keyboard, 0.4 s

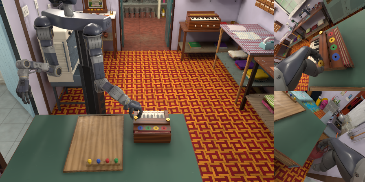R -737 892 1211, 0 100 0, 11 0 -99, 64, tips 15 7 125, 24 86 125, 6 86 125, -10 40 66, -22 39 59. L -11 935 1073, 0 100 1, -94 0 -34, 18, tips 15 -30 124, 24 -65 125, 5 -62 125, -10 -43 56, -22 -42 51. Base. Camera 1890, 0 56 83, 100 0 0

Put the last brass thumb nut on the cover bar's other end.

L> a2 f4 x15
